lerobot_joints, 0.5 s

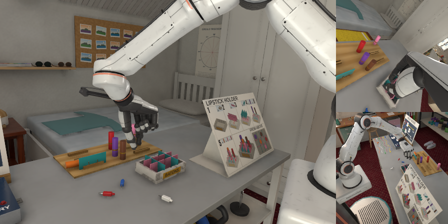R joints -14 40 88 -69 82 95, 669 -6 119, -7 -11 -99, 14 -99 10, 3, tips 21 48 176, 23 84 178, 9 62 105, -14 57 94, -30 55 84. Torso joints 539. Base. Camera 182 628 432, 49 -84 -24, -86 -51 7
{"j1.pos": -14.3, "j2.pos": 40.3, "j3.pos": 88.4, "j4.pos": -68.8, "j5.pos": 82.1, "j6.pos": 94.8, "grip.pos": 2, "thumb_x.pos": 20.9, "thumb_y.pos": 48.4, "thumb_z.pos": 176.4, "index_x.pos": 22.7, "index_y.pos": 83.9, "index_z.pos": 178.4, "middle_x.pos": 8.8, "middle_y.pos": 61.6, "middle_z.pos": 105.0, "ring_x.pos": -13.9, "ring_y.pos": 57.1, "ring_z.pos": 93.8, "little_x.pos": -30.0, "little_y.pos": 55.5, "little_z.pos": 84.4, "t1.pos": 539.1, "forward.pos": 0.0, "left.pos": 0.0, "turn_left.pos": 0.0}

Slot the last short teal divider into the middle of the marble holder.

{"j1.pos": -13.3, "j2.pos": 37.8, "j3.pos": 92.6, "j4.pos": -71.8, "j5.pos": 51.8, "j6.pos": 88.4, "grip.pos": 2, "thumb_x.pos": 21.0, "thumb_y.pos": 48.3, "thumb_z.pos": 176.4, "index_x.pos": 21.8, "index_y.pos": 83.0, "index_z.pos": 177.5, "middle_x.pos": 8.8, "middle_y.pos": 61.6, "middle_z.pos": 105.2, "ring_x.pos": -13.9, "ring_y.pos": 56.8, "ring_z.pos": 93.2, "little_x.pos": -29.6, "little_y.pos": 55.5, "little_z.pos": 84.4, "t1.pos": 539.2, "forward.pos": -0.2, "left.pos": 0.2, "turn_left.pos": 0.0}
